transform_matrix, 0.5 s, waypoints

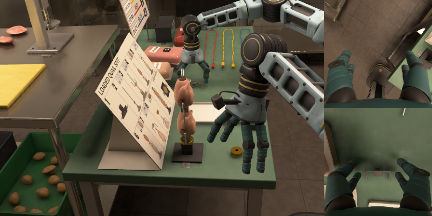R 563 -375 27, 0 0 -100, -99 -16 0, 81, tips 19 -49 131, 19 49 131, -19 49 131, -19 -49 131. L 408 300 213, 24 24 -94, 57 -82 -7, 112, tips 19 66 131, 19 -66 131, -19 -66 131, -19 66 131. Base. Camera 419 941 729, 18 -83 -53, -98 -16 -9
right matrix: 0.160 -0.987 0.001 0.563 -0.987 -0.160 0.001 -0.375 0.000 -0.001 -1.000 0.027; gripper: 0.081; thumb: 0.019 -0.049 0.131; index: 0.019 0.049 0.131; middle: -0.019 0.049 0.131; ring: -0.019 -0.049 0.131
left matrix: 0.786 0.570 0.240 0.408 0.519 -0.819 0.245 0.300 0.336 -0.068 -0.939 0.213; gripper: 0.112; thumb: 0.019 0.066 0.131; index: 0.019 -0.066 0.131; middle: -0.019 -0.066 0.131; ring: -0.019 0.066 0.131
base: 0.000 0.000 0.000

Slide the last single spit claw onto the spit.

right matrix: 0.161 -0.987 -0.002 0.563 -0.987 -0.161 0.001 -0.374 -0.001 0.002 -1.000 0.018; middle: -0.019 0.044 0.131; ring: -0.019 -0.044 0.131
left matrix: 0.786 0.570 0.240 0.408 0.519 -0.819 0.244 0.300 0.336 -0.067 -0.940 0.213
